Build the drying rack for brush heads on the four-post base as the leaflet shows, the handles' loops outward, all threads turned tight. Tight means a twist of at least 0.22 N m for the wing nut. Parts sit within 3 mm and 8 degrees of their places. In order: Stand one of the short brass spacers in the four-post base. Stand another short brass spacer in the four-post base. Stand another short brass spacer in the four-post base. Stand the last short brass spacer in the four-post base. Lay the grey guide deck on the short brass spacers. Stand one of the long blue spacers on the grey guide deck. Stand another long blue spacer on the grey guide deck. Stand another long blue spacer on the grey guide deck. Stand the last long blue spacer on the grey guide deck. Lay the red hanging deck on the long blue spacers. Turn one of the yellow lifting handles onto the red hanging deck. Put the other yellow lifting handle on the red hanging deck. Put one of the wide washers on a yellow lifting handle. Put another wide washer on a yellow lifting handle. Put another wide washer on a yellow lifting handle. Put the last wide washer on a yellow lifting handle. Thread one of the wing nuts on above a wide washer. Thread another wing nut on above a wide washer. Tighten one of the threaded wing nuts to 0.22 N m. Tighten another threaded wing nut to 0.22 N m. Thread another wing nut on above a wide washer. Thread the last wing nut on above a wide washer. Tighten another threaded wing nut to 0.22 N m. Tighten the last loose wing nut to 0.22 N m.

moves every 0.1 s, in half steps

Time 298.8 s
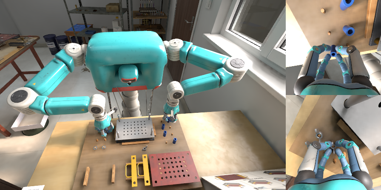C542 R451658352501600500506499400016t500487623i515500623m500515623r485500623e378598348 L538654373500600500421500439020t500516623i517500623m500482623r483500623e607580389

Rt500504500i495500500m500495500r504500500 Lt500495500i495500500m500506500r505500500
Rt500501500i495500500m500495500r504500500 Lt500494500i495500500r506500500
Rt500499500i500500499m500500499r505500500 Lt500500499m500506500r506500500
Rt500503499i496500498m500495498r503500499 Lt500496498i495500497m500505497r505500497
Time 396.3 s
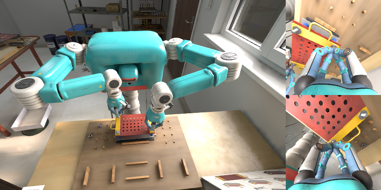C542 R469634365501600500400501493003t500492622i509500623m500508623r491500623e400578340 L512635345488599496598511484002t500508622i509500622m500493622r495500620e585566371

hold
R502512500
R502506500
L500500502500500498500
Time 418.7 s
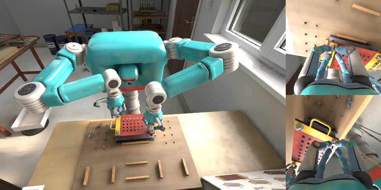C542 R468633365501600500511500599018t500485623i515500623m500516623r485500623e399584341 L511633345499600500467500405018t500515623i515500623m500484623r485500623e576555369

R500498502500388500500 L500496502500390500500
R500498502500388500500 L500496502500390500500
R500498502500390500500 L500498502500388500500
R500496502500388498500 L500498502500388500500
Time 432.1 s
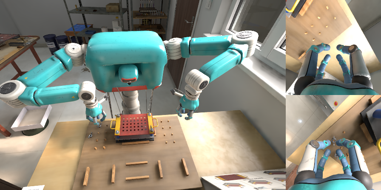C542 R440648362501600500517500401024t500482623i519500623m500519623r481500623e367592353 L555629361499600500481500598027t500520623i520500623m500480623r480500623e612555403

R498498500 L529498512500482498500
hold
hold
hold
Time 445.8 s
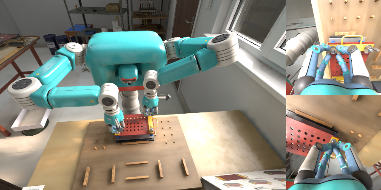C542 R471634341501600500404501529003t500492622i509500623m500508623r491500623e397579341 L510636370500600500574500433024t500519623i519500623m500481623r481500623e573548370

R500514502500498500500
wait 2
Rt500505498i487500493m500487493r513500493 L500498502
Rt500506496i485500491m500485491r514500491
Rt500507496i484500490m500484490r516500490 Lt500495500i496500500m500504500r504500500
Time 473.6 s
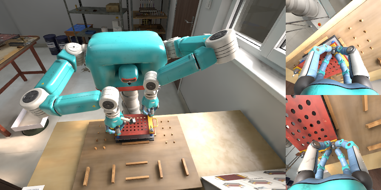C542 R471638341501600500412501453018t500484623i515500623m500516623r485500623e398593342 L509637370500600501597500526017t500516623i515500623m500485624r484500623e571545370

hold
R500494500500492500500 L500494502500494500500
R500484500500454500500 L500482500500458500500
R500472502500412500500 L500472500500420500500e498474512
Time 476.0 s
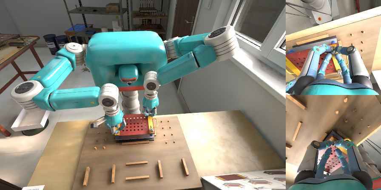C542 R471634341501600501493499600018t500484623i515500623m500516623r485500623e398583341 L510637369500600501586499550017t500515623i516500623m500485624r485500623e570543371

R498496502498390500500 L498482502500514500500
R500498502498396500500 L498470500500434500500
R500512502500434500500 L500476502498396500500r501500499e494472511
R500524502 L500492502500390500500e487474508
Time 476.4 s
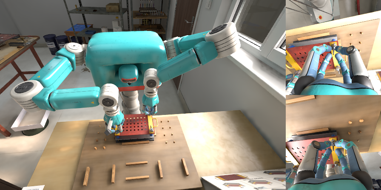C542 R471635341501600500431500572018t500484623i515500623m500516623r485500623e397583341 L509634369500600500569500572017t500515623i515500623m500485624r485500623e570540372

R500516502500496500500 L500498502500388500500e485480506
R500504502 L500498502500388500500r499500500
L499496504500390500500e485482506
L500496502500388500500
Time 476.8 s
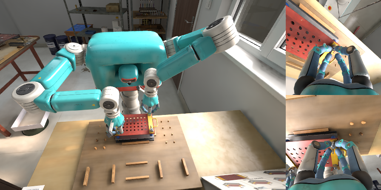C542 R471637341500600500430500571018t500484623i515500623m500516623r485500623e398584341 L509634369500600500493500600017t500515623i515500623m500485624r485500623e567535374

L500498502500388500500e481480507
R500498500 L500498502500390500500
L500498502500390500500e477476509
L500498502500388500500
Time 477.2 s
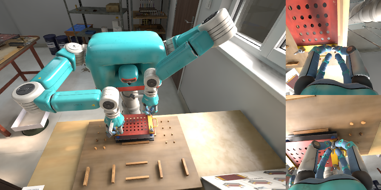C542 R471637340500600500430500571018t500484623i515500623m500516623r485500623e398584341 L509634369500600500421500562017t500515623i515500623m500485624r485500623e563531375

L500496500500388500500e472476510
L500496502500388500500
L500496502500390500500e468474514
L500498502502390500500
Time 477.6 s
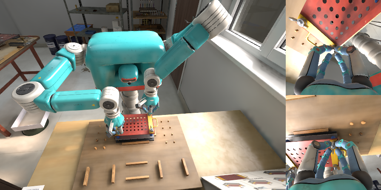C542 R471638340500600500430500571018t500484623i515500623m500516623r485500623e398584341 L510634369500600500401500483017t500515623i515500623m500485624r485500623e557525378

L498498502500388500500
L500498502500388498500e453472520
L500496502500390498500
L498496502500390500500
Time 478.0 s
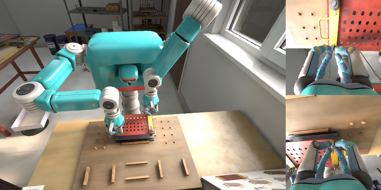C542 R471638341500600500430500571018t500484623i515500623m500516623r485500623e398584341 L509634369500600501446501416017t500515623i515500623m500485624r485500623e548520382

L500498502500388500500
L500498502500388500500
L500496502500390500500
L500500502500398498500
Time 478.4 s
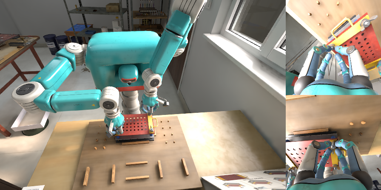C542 R471637340500600500430500571018t500484623i515500623m500516623r485500623e398584341 L509634369500600500527500404017t500515623i515500623m500485624r485500623e538515387

L500512502500436498500
L500522502500478500500
L500518502
hold
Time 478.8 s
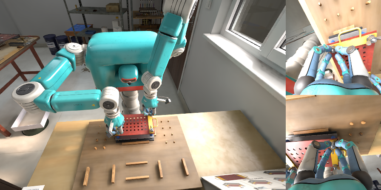C542 R471638340500600500430500571018t500484623i515500623m500516623r485500623e398584341 L509637369500600500554500416017t500515623i515500623m500485624r485500623e531517386

hold
Lt500500501
Rt500504500i495500500m500496500r504500500 L500498502500506500500t500501501m500505500r504500501
Rt500505500i494500500m500495500r505500500 L502498502500540500500m500506499r504500500
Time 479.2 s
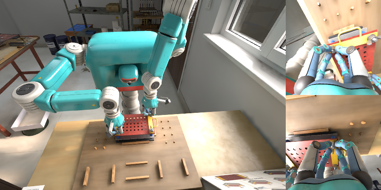C542 R471637340501600500430500571015t500486623i513500624m500514623r486500623e398584341 L509637369500600500548500412016t500516624i515500623m500487624r486500624e531517386

R500498502500508500500m500495500 L502498502500578500500m500506500r505500500
R500498502500544500500t500499500m500494500r500500499 L502498502500596500500m500506500r506500500
R499498504500582500500t500502499i496500498m500498499r503500499e500498500 L500498500500598500500t500499499m500501499r505500500
R499498504500600500500t500507496i489500494m500491495r510500495 L500498500500598500500t500497499i498500499m500504498r502500499
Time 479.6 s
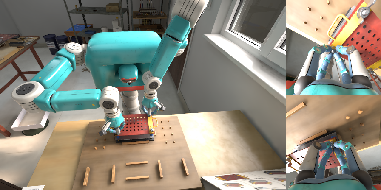C542 R471637341501600500464500593011t500486624i511500624m500511624r488500623e397584341 L510637370501600501480501402015t500517624i515500623m500488625r490500624e539519383

R502498502500604500500m500492495 L500498500500598502500t500492496i491500495m500512493r509500494
R500498502500604500500i491500495m500493496r508500496 L500500500498598502500i491500496m500512494
R500500502500604500500t500507496 L500498498498596500500
R500500502500604500500t500508496i491499496m500493496r508499496 L500500498500598500500i494500498m500510495
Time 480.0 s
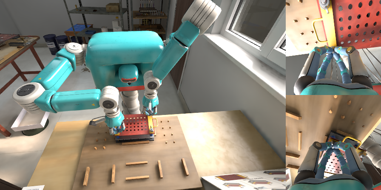C542 R471637341501600500540499592007t500488623i509500622m500509622r490500622e397586341 L510637370501600500420501441009t500514622i511500621m500491623r492500622e548523379

R500500500500604500500t500509495i490499495m500492495r509499495 L500500498500598500500t500494497i493500496m500511494r508500495
R500500502500604500500i487500493m500489494r512500493 L498500498500598500500t500493497i492500496m500513493r510500495
R498500502500604500500t500510495i486500492m500488493r513500493 L498500498500598500500i491500495m500514492r511500493e526520488
R498500502500604502500t500511494i485500491m500487492r515500491 L498500498500598502500t500492496i490500494m500515491r512500493
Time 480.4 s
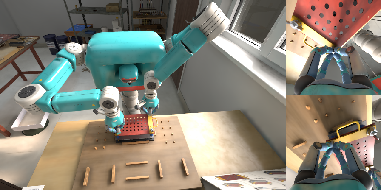C542 R471637341502600500593499537006t500489623i509500623m500508622r490500622e397588341 L510637370501600501401501510008t500512622i510500621m500491623r491500622e556528376

R498500502500604502500i484500490m500486491r516500491 L498500498498596502500t500492496i489500494m500516491r514500492
R498500502502604500500t500512493i483500489m500485490r517500489 L498500498500598502500t500491495i487500493m500518490r515500491e520518491
R498500502502604500500t500513493i481500488m500484489r518500489 L498500498500594502500t500490495i486500492m500519489r516500490
R498500502500604500500t500513492i480500487m500482488r519500488 L498500500500564500500t500489494i485500491m500520488r517500489
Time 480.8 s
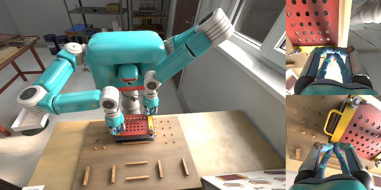C542 R471637341501600500592499461004t500491621i509500623m500508622r490500622e398590342 L510637370500600500430500571008t500512622i510500622m500491623r491500622e561532374

R497500504500604500500t500512493i479500486m500481488r520500487 L496500499500534500500i484500490m500521486r518500488
R497500504500604500500t500513492i478500485m500480486r521500486 L496500499500518502500t500488493i483500489m500522485r520500487
R497500504502606502500i477500484m500479486r522500485 L498500500500512502500t500487492i482500488m500523484r521500486
R497500504502604500500t500514491i476500483m500478484r523500484 L496500499500508502500t500486492i481500487m500524483r522500485
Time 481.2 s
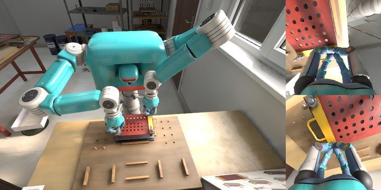C542 R471637340501600500538499407004t500492621i509500623m500508622r491500622e398592342 L510637370501600500440500580007t500512622i510500622m500491623r491500622e562533374

R497500504500604500500t500515490i475500481m500477483r524500482 Lt500485491i479500486m500525482r523500484
R499500506500604502500i474500480m500476482r525500481 L496500499500504502500t500485490i478500485m500526481r524500483
R499500506502600500500t500516489i473500479m500475481r526500480e504496499 Lt500484490i477500484m500527480r525500482
R499500504502570500500t500517489i472500478m500474480r527500479e499484496 Lt500483489i476500483m500528479r526500481
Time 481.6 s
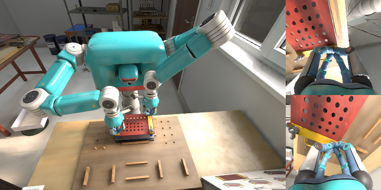C542 R471637340501600499467500406003t500492621i509500623m500509622r491500622e398594342 L510637370501600500441500581007t500511622i510500622m500491623r491500622e562533374

R499500504502538500500t500518488i471500477m500473479r528500478 Li476500481m500529477r527500479
R499500504502520500500t500518487i470500475m500472477r529500477e498494500 Lt500482488i475500481m500530476r528500478
R499500504500512500500t500519486i469500474m500471476r530500476 Lt500481487i474500480m500531475r529500477
R499500504500508500500i468500473m500470475r530500475 Li473500479m500532474r529500476
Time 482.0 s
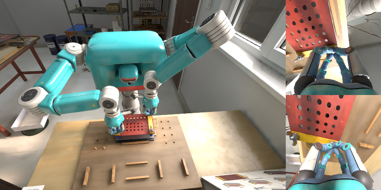C542 R471637340501600499455500411003t500492621i509500623m500509622r491500622e398592342 L510637370501600500441500581006t500511622i510500622m500491623r491500622e562533374

R499500504502508500500t500520485i467500471m500469473r531500473 Lt500480486i472500477m500533472r530500475
Rt500521484i466500470m500469472r532500472 Lt500480485i471500476m500533471r531500473
Lt500479485i470500475m500534470r532500472
hold
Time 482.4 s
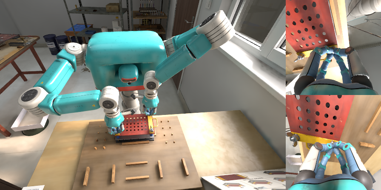C542 R471637340501600499453500412003t500492621i509500623m500509622r491500622e398592342 L510637370501600500441500581004t500509620i510500621m500492623r491500622e562533374

hold
R499500504502544500500 L498500500500544502500
R498500502502584500500 L500500498500582502500
R498500502502570500500 L500500498500570502500e510512497
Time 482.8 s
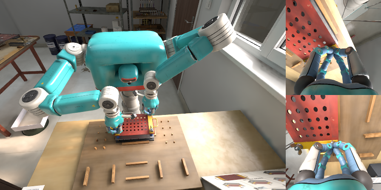C542 R471637340501600500425501434003t500492621i509500623m500509622r491500622e398593342 L510637370500600500473500596004t500509620i510500621m500492623r491500622e564535373

R498500502500540502500 L500500498500538502500
R500500502500524502500 L500500498500520502500
R500500502502518500500 L500500498500514502500
R498500502502514500500 L500500498500510500500
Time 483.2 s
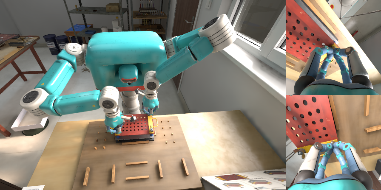C542 R471637340502600500418501443004t500492621i509500623m500509622r491500622e398594342 L510637369500600501487499599004t500509620i510500621m500492623r491500622e564535373

R498500502502512500500 L500500498500506502500
L500500500500504502500
hold
hold
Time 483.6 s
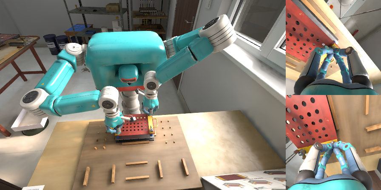C542 R471637340502600500416501446003t500492621i509500623m500509622r491500622e398594342 L510637369500600501489499599003t500509620i510500621m500492623r491500622e564536373

R500500502500506502500 L500502500500508502500
L500502500498514502500
L500502500500512500500
L500502500500510500500
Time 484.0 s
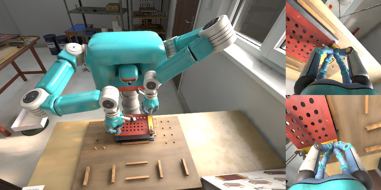C542 R471637341501600499415501447003t500492621i509500623m500509622r491500622e398594342 L510637369501600500496500600003t500509620i510500621m500492623r491500622e564536373

L500502500500508502500
L500502500500506502500
hold
hold
Rt500514491i472500478m500474480r526500480 L500502498500510502500
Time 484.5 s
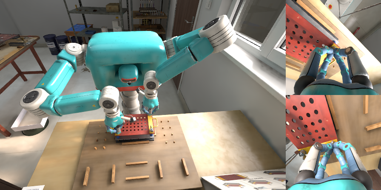C542 R471637341501600499415501447003t500492621i509500623m500509622r491500622e398594342 L510637369501600500498500600003t500509620i510500621m500492623r491500622e565536373

R498498500t500487506i503500501m500505502r496500502 L500502498500516502500
Rt500450507i547500505m500548506r452500506 L500502498500516502500
R498494502502498500500t500441504i559500502m500561502r439500502 L500502498500512502500
R493478503502490500500t500444496i564500495m500562496r440500497 L500502498500510502500
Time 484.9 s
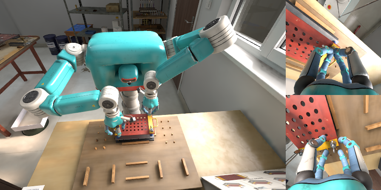C542 R470637341501600500415501447072t500454629i539500630m500540630r460500630e398594342 L510637369500600500505500600004t500509620i510500621m500492623r491500622e565536373

R481458503500476500500t500472493i535500493m500534493r467500493
R451460507500450500500t500488496i515500495m500514495e447454503
R422472511500426500500i503500499m500503499r496500498e415450512 L500502498500506500500
R405484513500416500500e402468524
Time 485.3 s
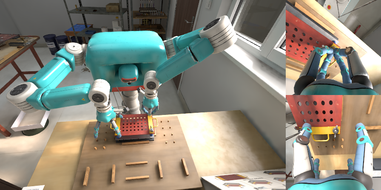C542 R460630342501600500439500421126t500426623i573500623m500573623r427500623e387586343 L510637369501600500506500600004t500509620i510500621m500492623r491500622e565536372

R405492515500414500500t500501500e406482533
R405496515502412500500e407488541
R403498514502412500500
R405500515500414500500
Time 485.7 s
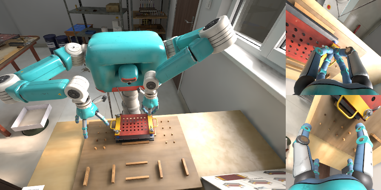C542 R439629345501600500500500400126t500427623i573500623m500573623r427500623e366582352 L510637369501600500506500600004t500509620i510500621m500492623r491500622e565536372

R411500514500416500500
R426500512500430502500
R446500509500448500500
R469500504502470500500
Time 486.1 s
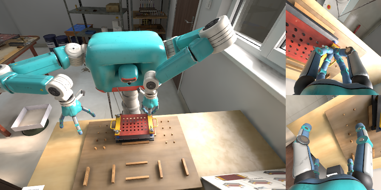C542 R423629347501600499549499413126t500427623i573500623m500573623r427500623e351579364 L510637369501600500506500600004t500509620i510500621m500492623r491500622e565536372

hold
hold
hold
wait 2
R502498498
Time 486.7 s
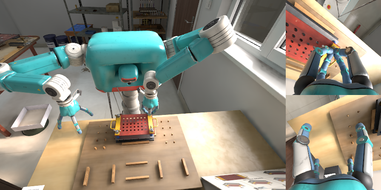C542 R421630348501600500553500415126t500427623i573500623m500573623r427500623e350579365 L510637369501600500506500600004t500509620i510500621m500492623r491500622e565536372

hold
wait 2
Lt500487492i476500482m500528477r527500479
L500500498t500516507i506500503m500497501r496500502
Lt500551507i547500506m500452505r452500505
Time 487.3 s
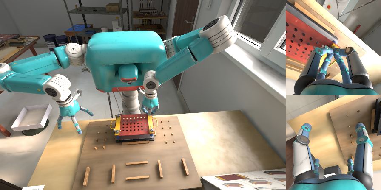C542 R421630347501600500553500415126t500427623i573500623m500573623r427500623e351579365 L510637369501600500506500600004t500509620i510500622m500492623r491500622e565536372

L502496498t500561504i557500504m500437501r439500502
L508478501502500502500t500553496i557500498m500437496r440500496
L518458501500496502500t500526494i533500494m500465493r467500493
L549462497500490500500t500509496i515500495m500487495e555478536
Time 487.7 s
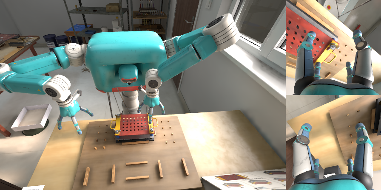C542 R421630347501600500553500415126t500427623i573500623m500573623r427500623e351579365 L512633369500600500506500600126t500571624i567500625m500430625r431500624e569534375

L580474493500484500500t500502500r496500499e576486547
L594484489500482500500e585496553
L596490489500482500500t500499500e583504554
L596494490500480500500t500499500e579510556
